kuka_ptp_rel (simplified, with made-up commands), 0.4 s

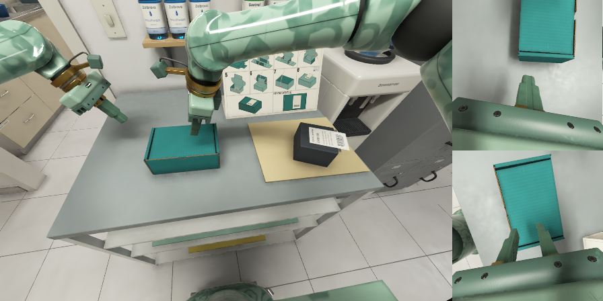R joints 126 14 -107 94 125 -71 5, 533 28 167, 17 27 -95, 98 -2 17, 33. L joints 108 43 -92 68 148 -99 -47, 618 245 147, -2 -45 -89, -98 18 -7, 0. Torso joints 226. Base. Head -8 50. Camera 193 -10 454, 64 -9 -77, -14 -99 0

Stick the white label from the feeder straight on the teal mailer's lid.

R: PTP_REL {A1 -0.22, A2 -0.13, A3 0.15, A4 -0.34, A5 0.10, A6 0.06, A7 -0.18}
L: PTP_REL {A1 -0.15, A2 -0.02, A3 0.05, A4 -0.37, A5 0.11, A6 -0.11, A7 -0.30}
SET_base({forward -22.1, left -0.5, turn_left -7.20})
